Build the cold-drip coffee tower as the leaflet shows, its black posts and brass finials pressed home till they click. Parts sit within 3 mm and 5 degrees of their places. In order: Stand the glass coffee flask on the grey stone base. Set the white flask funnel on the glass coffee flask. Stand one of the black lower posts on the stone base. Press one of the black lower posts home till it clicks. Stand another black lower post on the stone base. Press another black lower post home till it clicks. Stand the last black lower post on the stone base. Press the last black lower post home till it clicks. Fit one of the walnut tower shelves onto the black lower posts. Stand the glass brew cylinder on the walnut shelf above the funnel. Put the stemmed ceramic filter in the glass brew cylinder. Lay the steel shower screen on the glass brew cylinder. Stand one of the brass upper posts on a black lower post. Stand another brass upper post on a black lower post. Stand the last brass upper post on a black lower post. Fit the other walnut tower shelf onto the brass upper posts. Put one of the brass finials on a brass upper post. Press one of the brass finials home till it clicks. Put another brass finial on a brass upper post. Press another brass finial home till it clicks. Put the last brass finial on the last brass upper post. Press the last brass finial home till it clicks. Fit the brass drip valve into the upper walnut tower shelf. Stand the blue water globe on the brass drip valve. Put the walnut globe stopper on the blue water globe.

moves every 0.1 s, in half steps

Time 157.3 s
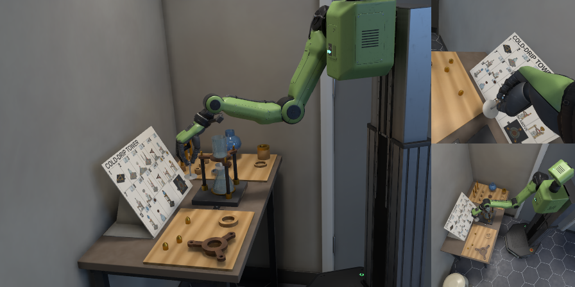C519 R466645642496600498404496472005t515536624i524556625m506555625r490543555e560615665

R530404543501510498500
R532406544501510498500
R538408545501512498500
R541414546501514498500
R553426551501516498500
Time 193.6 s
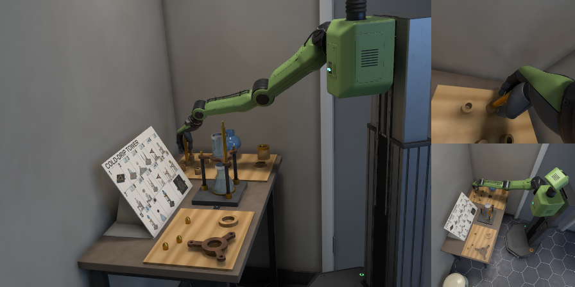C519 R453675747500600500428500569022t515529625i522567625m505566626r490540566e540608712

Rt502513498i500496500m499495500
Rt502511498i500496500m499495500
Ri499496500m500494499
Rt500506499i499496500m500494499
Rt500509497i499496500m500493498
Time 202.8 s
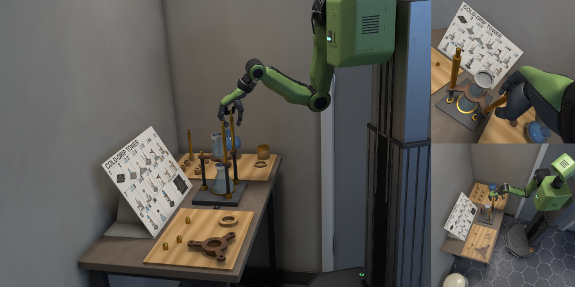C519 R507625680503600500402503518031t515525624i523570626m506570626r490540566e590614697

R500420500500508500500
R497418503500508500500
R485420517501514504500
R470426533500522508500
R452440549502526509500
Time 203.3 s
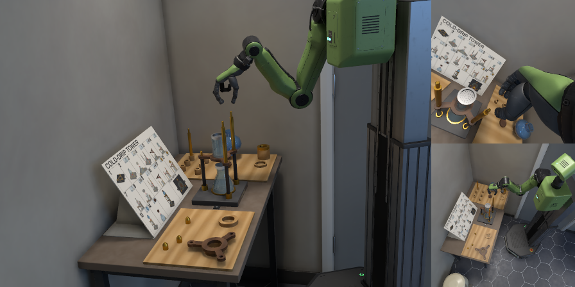C519 R502604685498600500405498532030t515524624i523569625m506570625r490540566e574609700

R436454560502528507500
R431464564503528505500
R431468566503528503500
R435470565502526501500
R440472561501524498500
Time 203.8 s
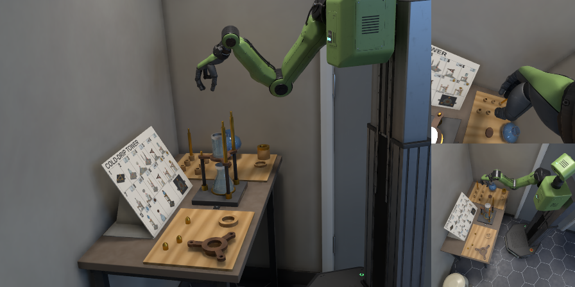C519 R483595702497600502417496555030t515524624i523569625m506570625r490540566e557598709

R451478551501520498500
R464482542501514498500
R475486531501510498500
R485490519501508498500
R493496511500504500500
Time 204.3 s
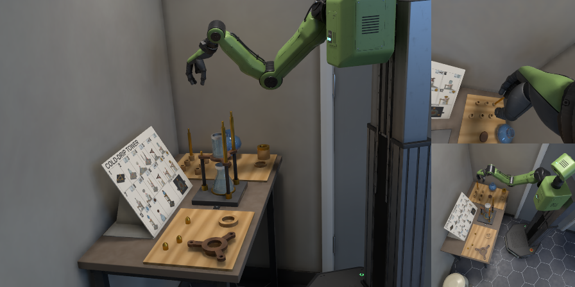C519 R475591711500600501423499564030t515524624i523569625m506570625r490540566e548591711

R499498504
hold
hold
hold
R500506500
R500514500e500514500
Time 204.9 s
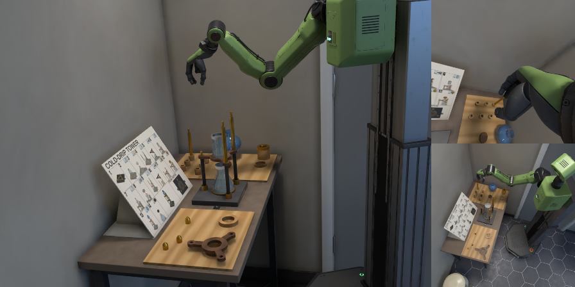C519 R475591711499600502424498564030t515524624i523569625m506570625r490540566e548591712

R501524498e498526499
R501532498e498534499
R500538500e500538500
R500548500e504544501
R500550500e504544501
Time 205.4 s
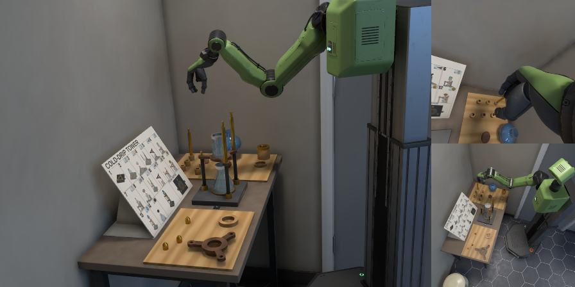C519 R475601711499600502424498564030t515524624i523569625m506570625r490540566e549600712

R500546500e502542499
R500542500e500540500
R501540498e500542500
R501540498e500542500
R500540500e498540499
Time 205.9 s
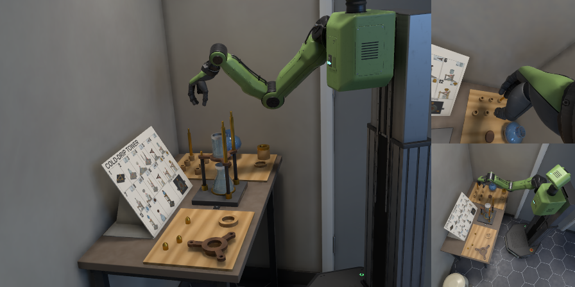C519 R475613711499600502423498564030t515524624i523569625m506570625r490540566e549612712

R500540500e500540500
R500538500e498540499
R500540500e498540499
R500542500e500542500
R500544500e500542500
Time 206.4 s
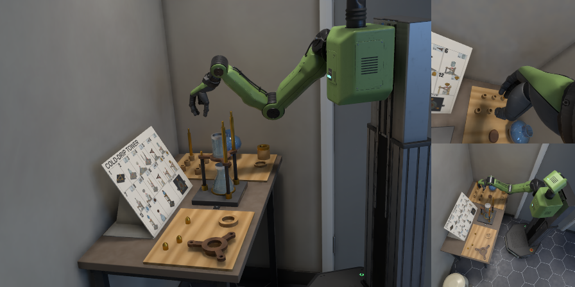C519 R475625711499600502424498564030t515524624i523569625m506570625r490540566e549624712

R500544500e500542500
R501538498e498540499
R501536498e498540499
R500540500e500540500
R500540500e500540500
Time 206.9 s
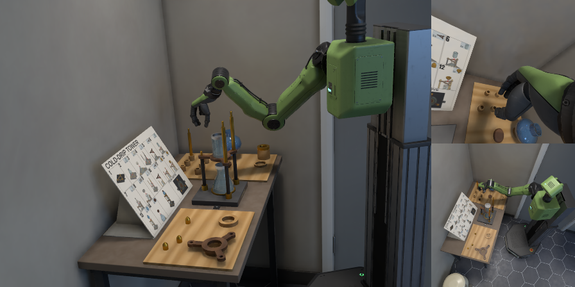C519 R475636711499600502423498564030t515524624i523569625m506570625r490540566e549635712

R500542500e500540500
R500540500e500540500
R500540500e500540500
R500538500e498540499
R500532500e494538498
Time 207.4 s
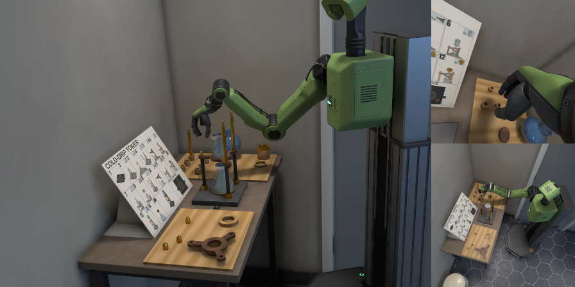C519 R475647711499600502424498564030t515524624i523569625m506570625r490540566e549646712

R501524498e494532498
R501514498e496518499
hold
hold
R500502500
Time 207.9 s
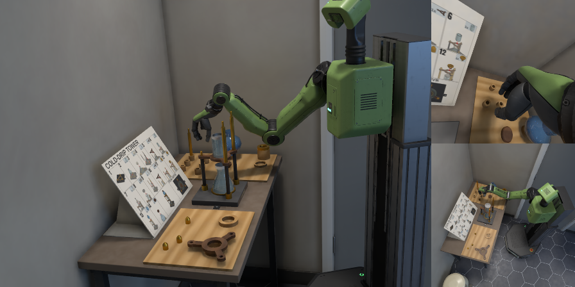C519 R475650711499600502423498564030t515524624i523569625m506570625r490540566e548651712

hold
hold
R491498516500506500500
R482494535499514498500
R472490552499518498500
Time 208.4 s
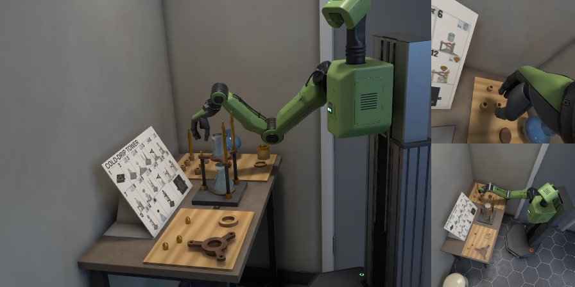C519 R473650715500600501427499568030t515524624i523569625m506570625r490540566e547649713

R465488567498522499500
R464486579499524502500
R464486588499522502500
R465486592500520500500
R469486593500518500500
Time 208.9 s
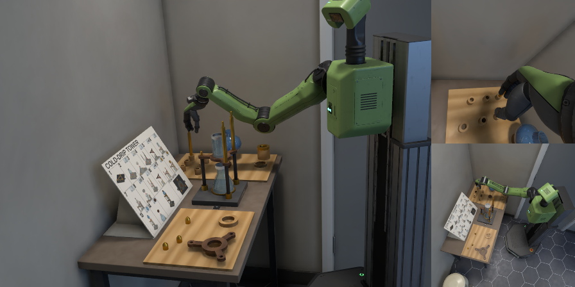C519 R463646736501600500442501582030t515524624i523569625m506570625r490540566e540637719

R473490592501514502500
R478492589501510502500
R483498578502506501500
R485504564501504502500
R490508547
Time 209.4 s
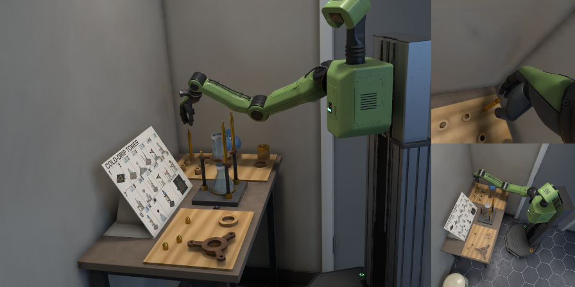C519 R457645759500600500450501587030t515524624i523569625m506570625r490540566e536626724

R494508531
R498504516
R501502504500500500500
hold
hold
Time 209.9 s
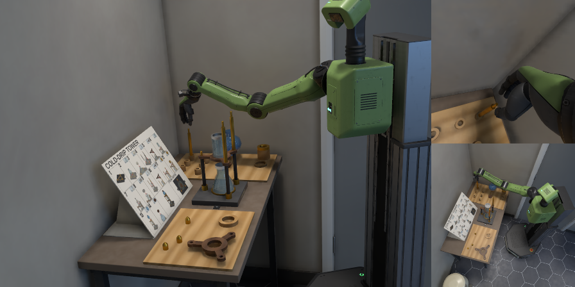C519 R456647763500600500451500587030t515524624i523569625m506570625r490540566e536624725

R501516498500502500500
R501536498500504500500
R501554498
R500566500500502500500
R500572500
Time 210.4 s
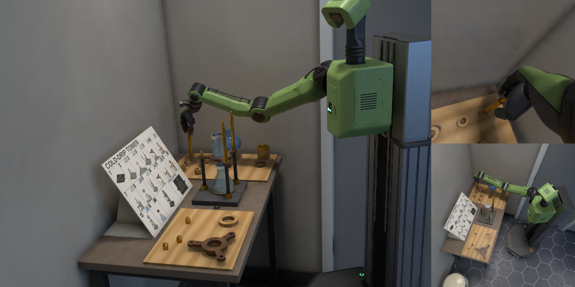C519 R456660763500600500453500588030t515524624i523569625m506570625r490540566e538629724

R500572500
R501562498
R501550498500498500500
R500536500
R500524500501498502500
